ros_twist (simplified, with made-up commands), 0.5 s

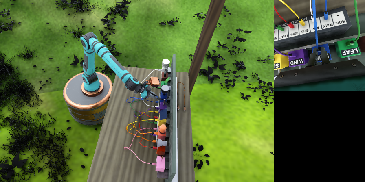R 829 -384 999, 82 9 -56, -11 99 0, 13. Base. Camera 882 -1328 2198, -13 62 -77, 97 23 2

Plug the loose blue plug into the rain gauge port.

twist: {linear: {x: 0.019, y: 0.003, z: 0.000}, angular: {x: 0.00, y: 0.00, z: 0.00}}
gripper: {position: 0.000}
cmd_vel: {linear: {x: 0.000, y: 0.000}, angular: {z: 0.000}}
